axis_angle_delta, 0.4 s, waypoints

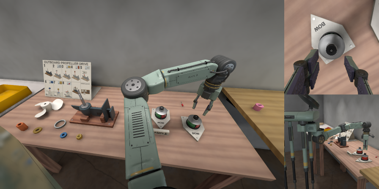R 738 -27 151, 0 0 -100, 19 98 0, 48. Base. Camera 230 44 560, 68 40 -61, 51 -86 0

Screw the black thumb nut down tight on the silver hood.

position: 0.0 0.0 2.4; rotation: 0.14 0.35 0.93 0.1
base: 0.0 0.0 0.0
